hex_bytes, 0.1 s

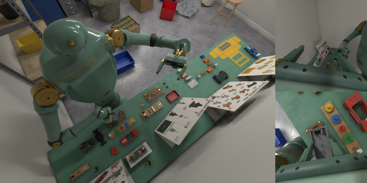R -172 1010 188, 31 95 7, 24 0 -97, 53. L 174 572 332, -51 7 -86, -80 34 50, 110. Base. Camera 1092, 2 93 38, 100 -2 0

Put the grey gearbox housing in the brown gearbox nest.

82A7DA829848801726A2F800800800800800800000800800800
